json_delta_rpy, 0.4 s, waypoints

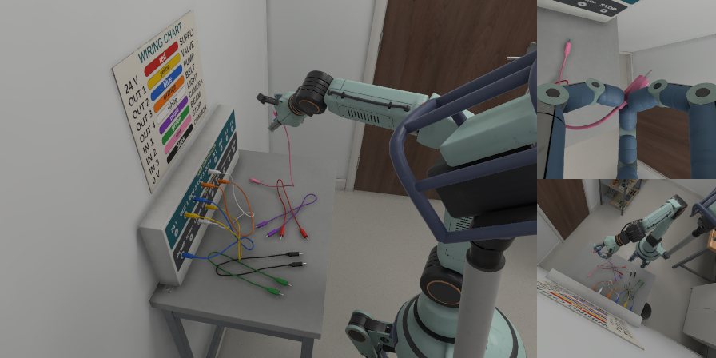R 517 -155 305, 59 -48 -65, -28 -88 39, 6, tips 0 -11 133, 9 5 127, -9 6 133. Base. Camera 131 664 829, 35 -68 -64, -89 -45 -2

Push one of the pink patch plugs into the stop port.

{"arm": {"position": {"x": -33.0, "y": -7.9, "z": 111.6}, "rotation": {"roll": -5.4, "pitch": -7.6, "yaw": -4.2}, "grip": 0.00, "thumb": {"thumb_x": 0.0, "thumb_y": 5.0, "thumb_z": -2.9}, "index": {"index_x": 0.2, "index_y": 0.0, "index_z": 1.1}, "middle": {"middle_x": 6.1, "middle_y": -5.1, "middle_z": -5.0}}, "base": {"forward": 0.1, "left": 0.0, "turn_left": 0.0}}
